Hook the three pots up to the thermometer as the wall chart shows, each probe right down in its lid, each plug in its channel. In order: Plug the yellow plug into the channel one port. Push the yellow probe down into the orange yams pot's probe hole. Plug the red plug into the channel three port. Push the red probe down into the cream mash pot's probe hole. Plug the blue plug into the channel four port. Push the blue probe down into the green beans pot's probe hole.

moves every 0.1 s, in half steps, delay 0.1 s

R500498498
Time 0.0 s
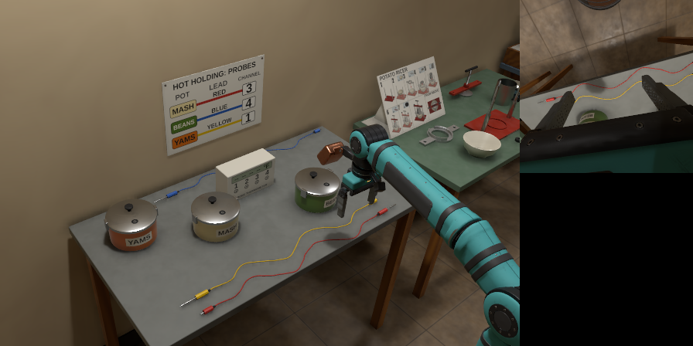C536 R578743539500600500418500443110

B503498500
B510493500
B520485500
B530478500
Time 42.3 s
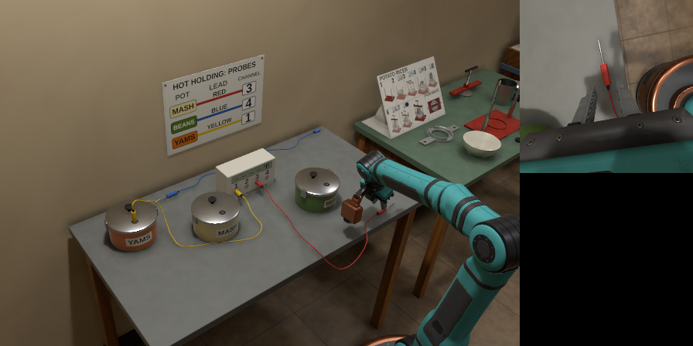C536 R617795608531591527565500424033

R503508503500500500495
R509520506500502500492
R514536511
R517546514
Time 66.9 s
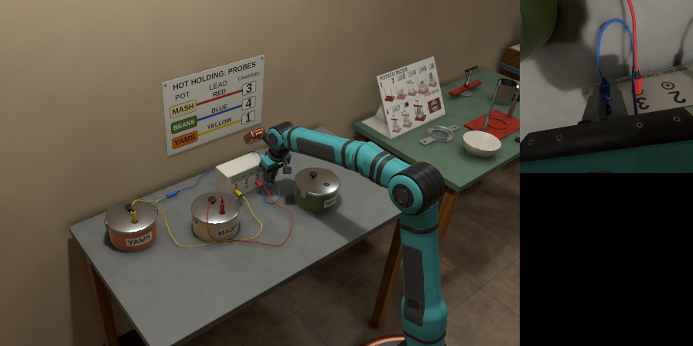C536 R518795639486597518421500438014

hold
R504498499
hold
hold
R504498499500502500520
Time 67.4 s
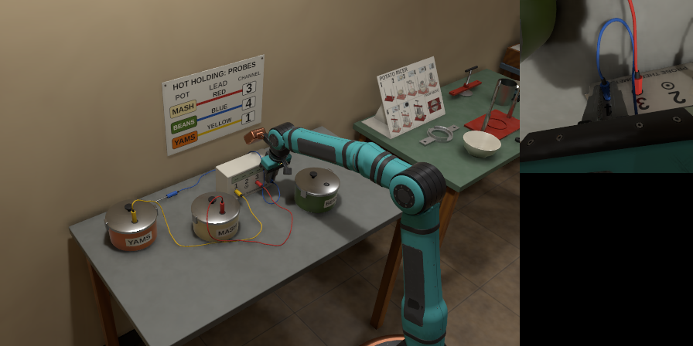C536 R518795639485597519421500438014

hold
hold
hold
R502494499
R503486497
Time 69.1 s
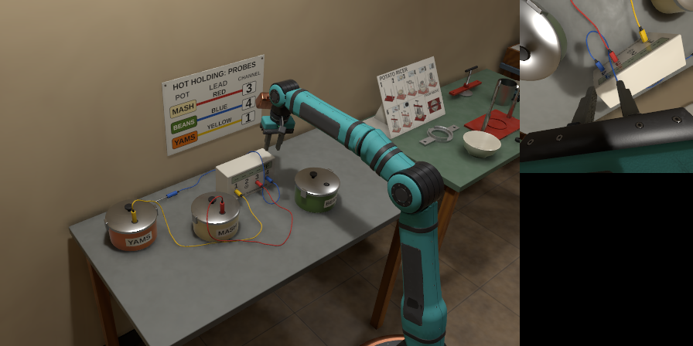C536 R515754636487599503404488476034

R377480490475542502500
R365492489475542502500
R359500490477542503500
R361506490477542503500
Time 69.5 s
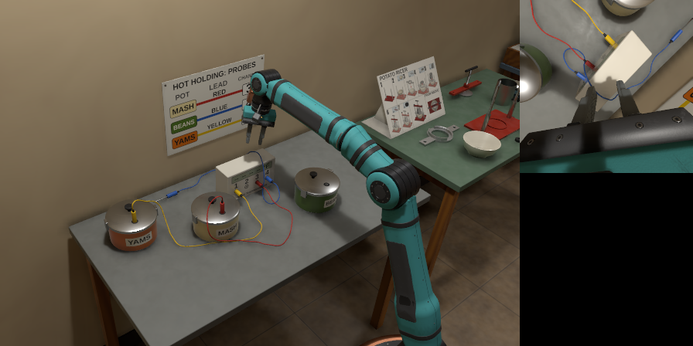C536 R496751635485599493401485502034

R365520489477542503500
R373534489477542503500
R381554491477542503500
R389572491476540505500
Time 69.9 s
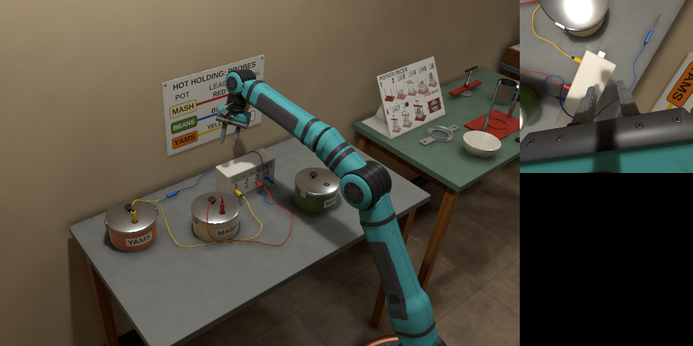C536 R476753633482597485404486524034

R397586492476540505500
R401594493476542505500
R403598494475542502500
R403600494477542503500
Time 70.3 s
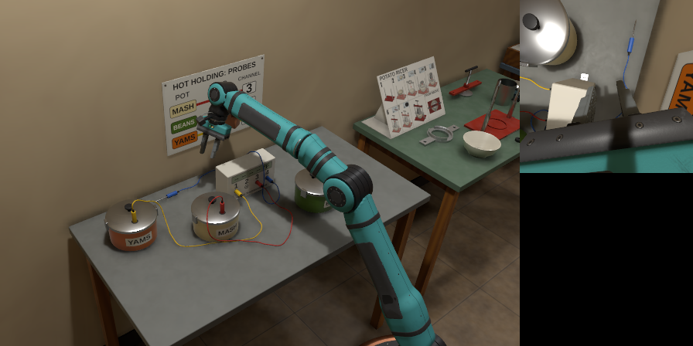C536 R458766632476594478413489548034

R407598495477540503500
R412594492479538503500
R424582491483532504500
R438570492487526503500
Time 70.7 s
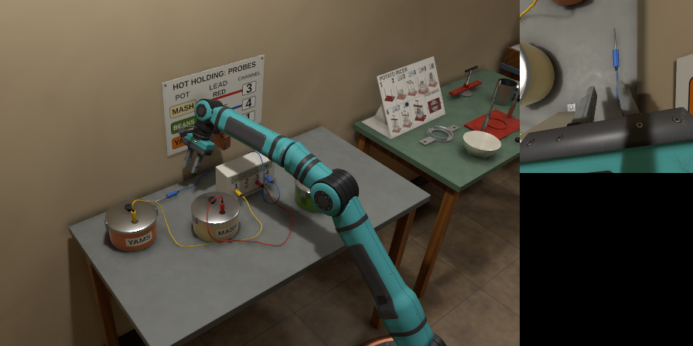C536 R440785631468590471428497570034

R457552492491518502500
R473534494
R487518495498504501500
hold
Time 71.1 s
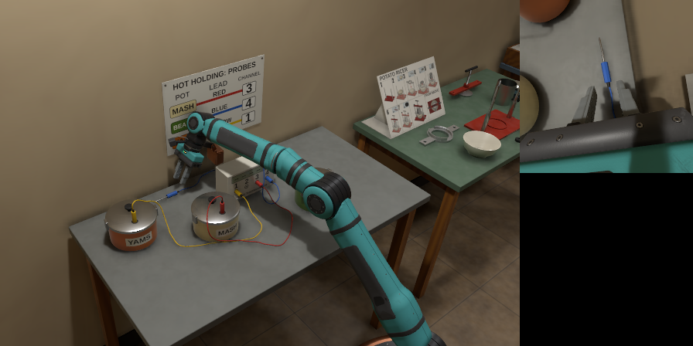C536 R433794630465589470435500576034

hold
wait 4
R504496501
hold
hold
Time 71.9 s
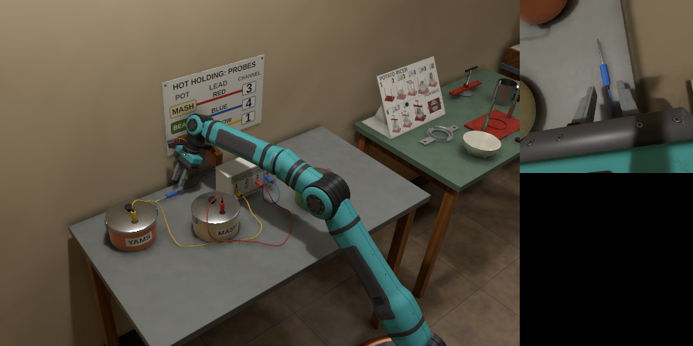C536 R432795630464588470436500577034

R499506496500500500495
R494516490500500500491
R487532485
R484542480
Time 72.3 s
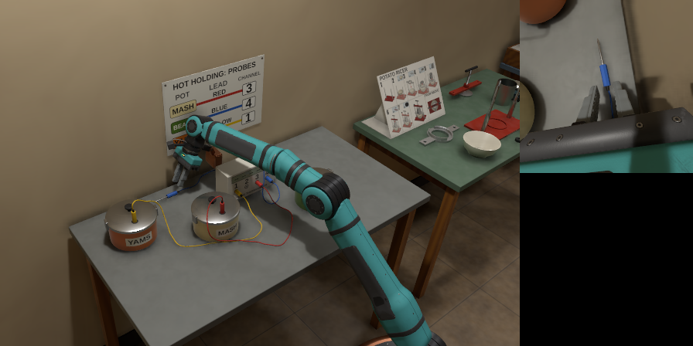C536 R431797629464588470436500577025

R484544482
R486536482
R491526488
R494516492
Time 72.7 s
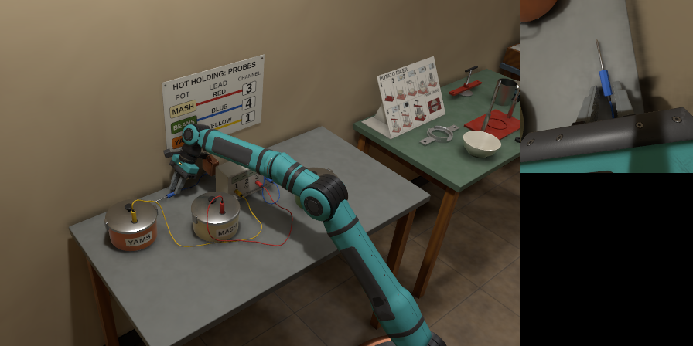C536 R428804626464588470436500576025

hold
hold
hold
R502496499500500500476
